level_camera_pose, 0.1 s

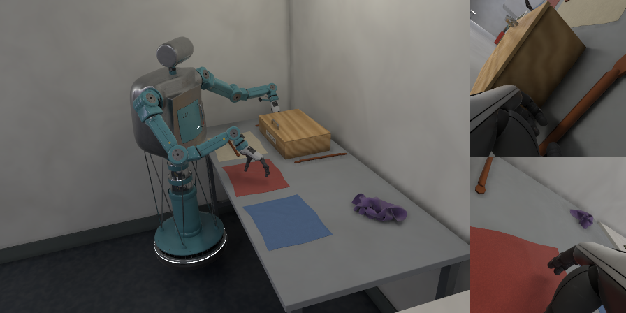R 30 914 1666, 0 100 0, 88 0 -47, 96, tips 15 -12 123, 21 106 124, 4 106 125. L 206 952 2397, 13 99 3, -17 0 99, 17, tips 17 -24 106, 17 -69 108, 7 -43 74. Base. Camera 963, -4 44 90, 100 8 0
R508729666500600500588500453096t500500500i500500500m500500500 L552738849513599503483500599017t500500500i500500500m500500500 B500500500

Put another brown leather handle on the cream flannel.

L552740849512599503483499599017m500501499
